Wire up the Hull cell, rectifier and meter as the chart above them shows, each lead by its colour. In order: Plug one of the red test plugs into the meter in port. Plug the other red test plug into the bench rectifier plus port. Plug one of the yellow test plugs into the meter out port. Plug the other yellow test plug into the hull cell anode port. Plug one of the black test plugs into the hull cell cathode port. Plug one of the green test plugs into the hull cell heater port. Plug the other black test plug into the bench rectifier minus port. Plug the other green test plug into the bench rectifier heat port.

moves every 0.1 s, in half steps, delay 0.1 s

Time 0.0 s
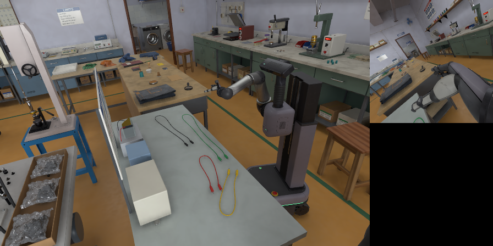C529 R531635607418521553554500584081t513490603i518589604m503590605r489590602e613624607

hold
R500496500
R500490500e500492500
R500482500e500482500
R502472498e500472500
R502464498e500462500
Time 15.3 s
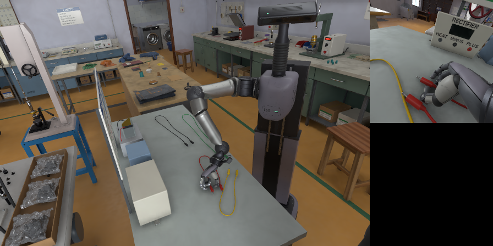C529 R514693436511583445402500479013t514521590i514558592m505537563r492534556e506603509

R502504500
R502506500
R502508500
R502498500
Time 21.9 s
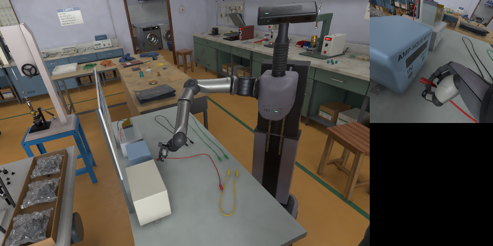C529 R451684487453584475469511594003t515527591i516547592m505538552r492537547e503601531

R491502493500506498500
R490500495
R490500495
R488498495
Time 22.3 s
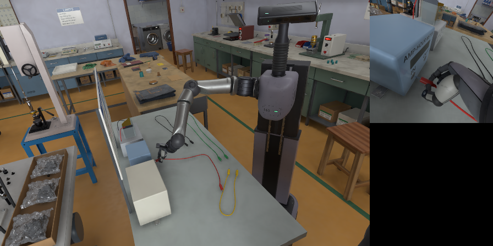C529 R449685486453585476472511595003t515527591i516547592m505538552r492537547e503602528

R490498495
R492498497
hold
hold
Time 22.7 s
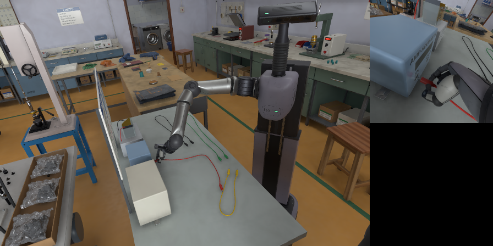C529 R447685486453585476472511595003t514527591i516546592m505538552r492537547e503602526

Rt502507497i501494497
Rt502509496i501492496
Rt503510495i502491495
Rt503516491i503486491m500500501r500500501
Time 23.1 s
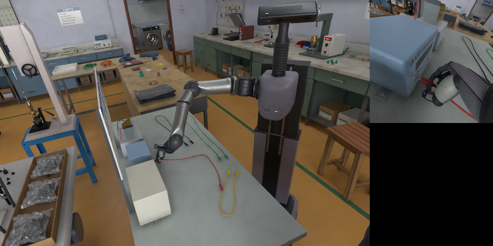C529 R447685486453585476472511595003t514527590i515546592m505538552r492537547e503602526

R498496498t504522486i505481485
R494496495i503480484
R491496493t504523485i504479483
R489496493t505523485i505479484r500500499
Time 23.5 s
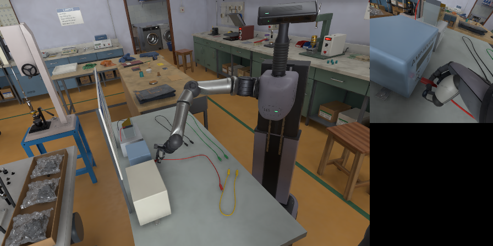C529 R446684485453585476472511595002t514528590i516546592m505538553r492537547e503602526

R485498490
R485498490
R485498490
R485498490
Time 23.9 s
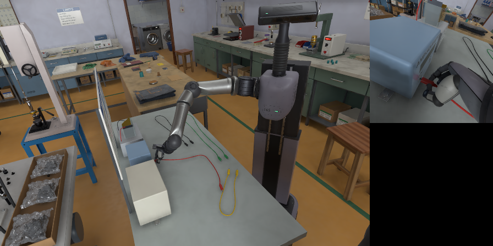C529 R445684485453585477472511595001t513528590i515547592m505538553r492536547e503603524

R483498488
R481498488
R483498488
R500500498500500500500
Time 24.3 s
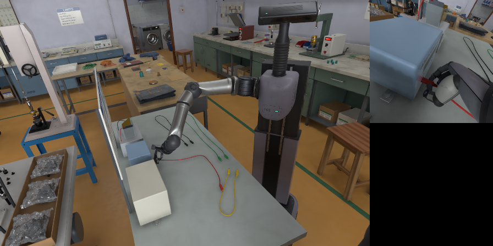C529 R444684484453585477472511595001t513529590i515547592m505538553r492536547e503603523

R500498496
hold
hold
hold
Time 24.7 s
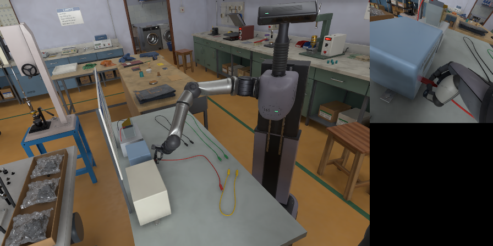C529 R444684484453585477472511595001t513529590i515547592m505538553r492536547e503603524

hold
R504498496
R508498499
hold
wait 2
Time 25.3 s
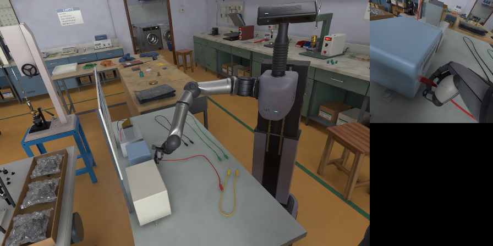C529 R444684484453585477472511595001t514528590i515547592m505538553r492536547e503603524

hold
R506496501t501512493i502488492
R508494501t499500500i500499500
Rt500498500i500501500
R510492501t500497500i499502500
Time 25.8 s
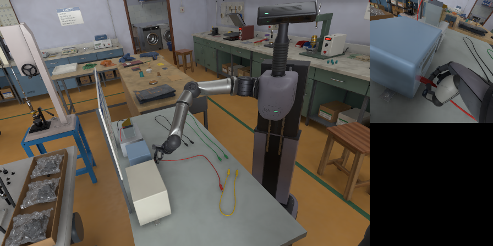C529 R445684484453585477472511595003t514528591i516548593m505538553r492536547e503602524

R516486504t500496499i499503499
R525478507500496500500t500493500i499509499m500499502r500499502
R546472505500484502500t500495500i499510498m500500505r500499504
R570470500502470502500i499507499m500500505r500499504
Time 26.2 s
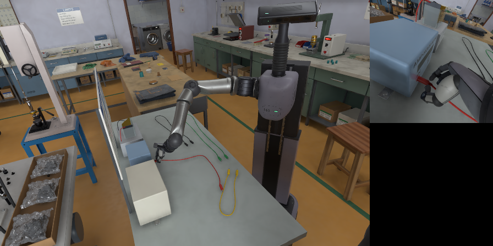C529 R448681485454585475470511595013t514521590i515556592m505537555r492536548e503600528

R601472481502452502500m500500505r500499505
R625474461504442504500m500500504r500499504
R641480443504434504500i500499500m500499504r500499504
R646484433504432504500r500499503
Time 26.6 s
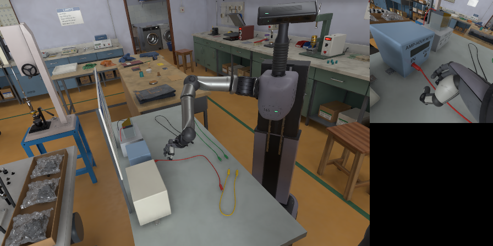C529 R464678481459585466447509584015t514521590i514558591m505537560r492535553e503597535

R647490425502432504500e500490482
R645494421502432504500
R645500419502432504500t500501500
R644504417501432506500
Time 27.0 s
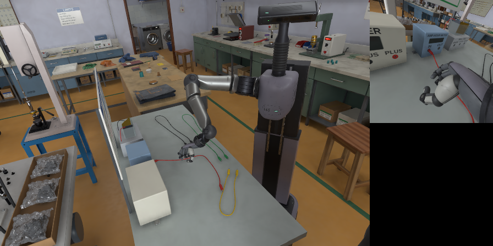C529 R488676468473584454419506558014t514521590i514558591m505536562r492534555e503595533

R640506416499432506500
R634512418498432504500
R619516424498430504500
R602520433498432504500e512508443
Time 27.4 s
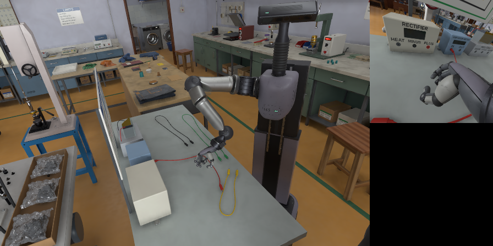C529 R511678454489584446403502523013t514521590i514558591m505536562r492534555e505593519

R576526446498440504500e508514461
R554528462498450504500
R531520477500468502500
hold
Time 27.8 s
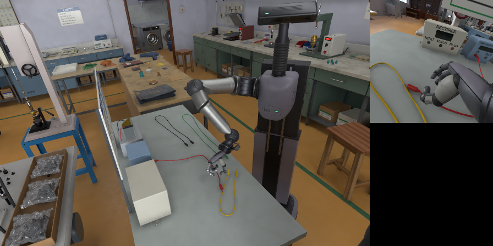C529 R524682446506583444401500490013t514521590i514558591m505536562r492534555e507595511

hold
hold
hold
R501522486
R503542472
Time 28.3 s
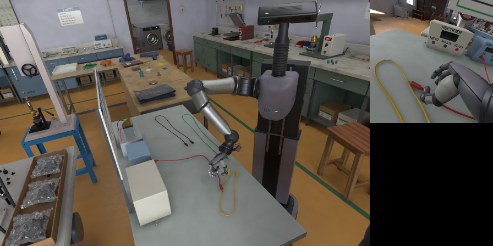C529 R525683445508583445401500485013t514521590i514558591m505536562r492534555e507596510

R504554464
R504550466
R505538474
R504524484
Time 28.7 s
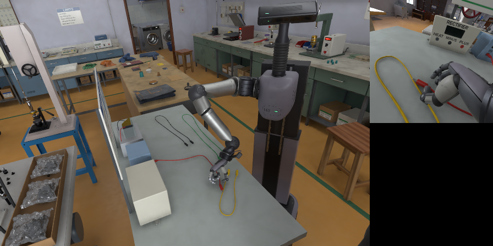C529 R525691439508583445401500486013t514521590i514558591m505536562r492534555e509602502

hold
R502504496
Rt500499501
hold
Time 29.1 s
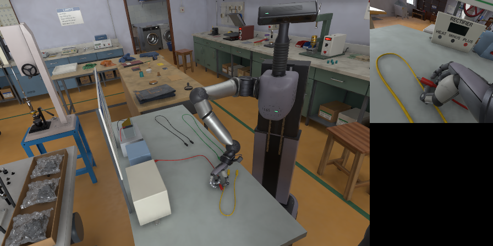C529 R525693438508583445401500486013t514522590i514558591m505536562r492534555e509603501

hold
Rt500504501i501495500
hold
hold
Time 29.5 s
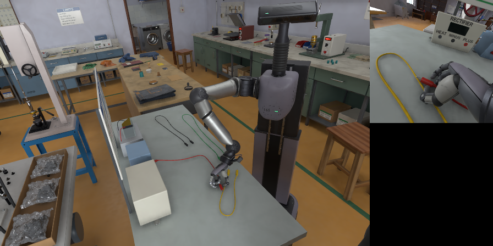C529 R525693438508583445401500485011t515523590i515556591m505536562r492534555e509603501

Ri500495500
Rt499502500i500496500
Rt499499500i500495500
Rt499497500i501495500
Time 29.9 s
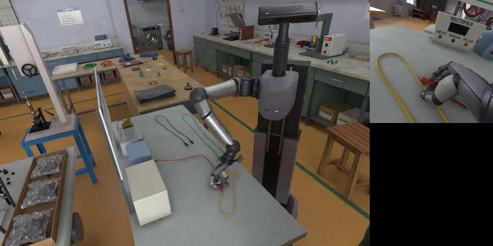C529 R525693438508583445401500485006t515525590i515551591m505536562r492534555e509603501

hold
Ri500495500
Rt499502500i500498499
Rt500508498i501494496m500500498r500500498
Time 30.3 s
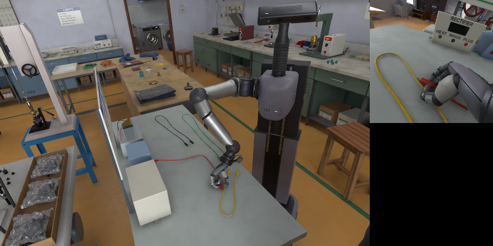C529 R525693438508583445401500486005t515523590i516546592m505536562r492534555e510603501

Rt500513496i502490493m500500497
R502496500t501514495i503489493r500500497
R502490500t501513494i502489493m500500497
R496476502500508500500t501514494i502488493m500500497r500500498
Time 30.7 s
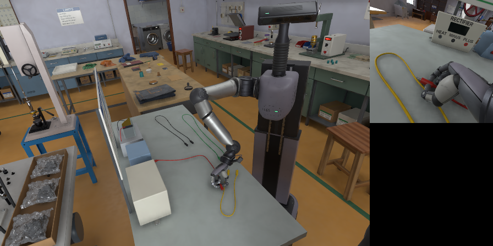C529 R525693438508583445401500486003t515526590i516545591m506536560r492534553e510603501

R491460505500522498500i503487492r500500498
R472448515500538496500m500500497r500500498
R447444528501552492500
R419450540501562492500m500500497r500500498
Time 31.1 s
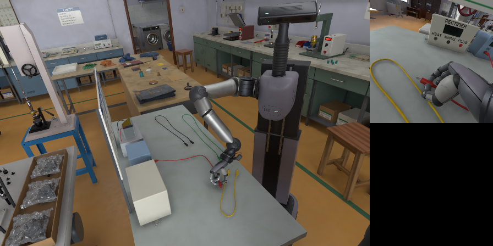C529 R523688439504583445400501495002t515526591i516546592m506536557r492534551e509600502

R401460546499566490500e479486560
R388474546499566490500
R382484546497566490500m500501499r500501498
R379494541497566492500
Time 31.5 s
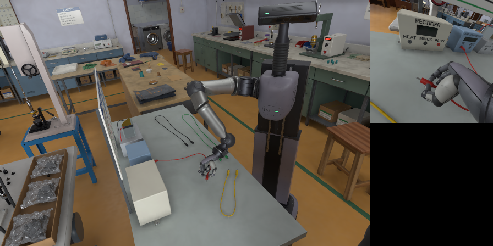C529 R505681447487583446407508535002t515526591i516546592m506536554r492534549e506597513

R378500535497566492500
R378504527497566492500
R381508519495566491500r500501499
R390510512493566493500
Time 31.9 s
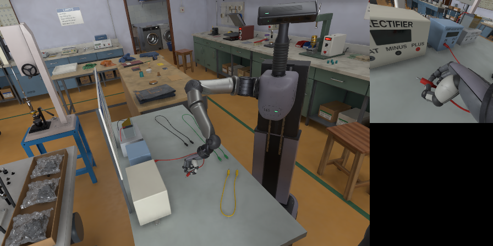C529 R487681452474583451423513563003t515526591i516546592m506537553r492535547e505598516

R403512504492566495500
R422510496492562495500
R441510490494554495500
R461506490494540497500
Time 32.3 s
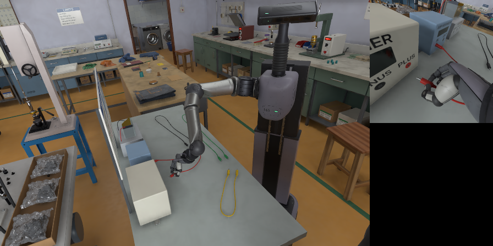C529 R469683454461583460452518586003t515526591i516546592m506537553r492536547e506602511

hold
R492500497
R500498500
hold
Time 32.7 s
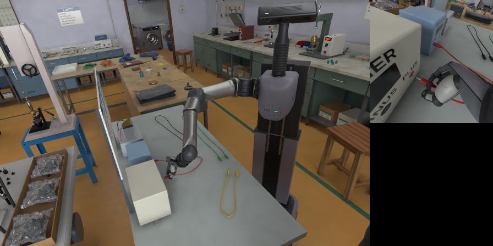C529 R463684453455583466469521593003t515526591i516546592m506537553r492536547e507605506

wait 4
R504496500
hold
hold
hold
R498498502500502498500
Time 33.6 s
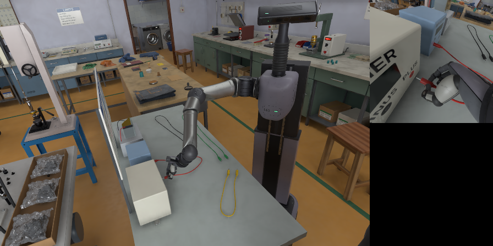C529 R464684452455583466468521592003t515526591i516546592m506537553r492536547e507605506

R492498501503502494500
R490498501503502494500
R490498497503502494500
R490498497
